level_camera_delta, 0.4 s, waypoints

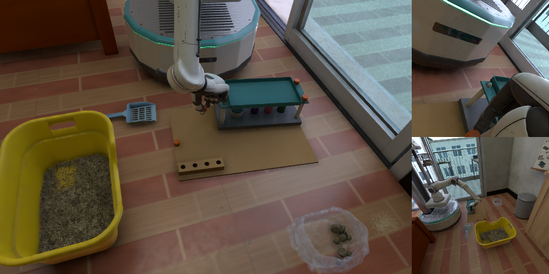R 25 755 750, 2 100 2, 56 -3 83, 7, tips 21 47 177, 23 87 178, 9 63 95, -14 59 85, -31 57 77. Base. Camera 895, 3 78 62, 100 -4 0

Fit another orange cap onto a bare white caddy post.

R533471554502466500493t501504499i500497499m500500499r499501500l500500500 B500500500
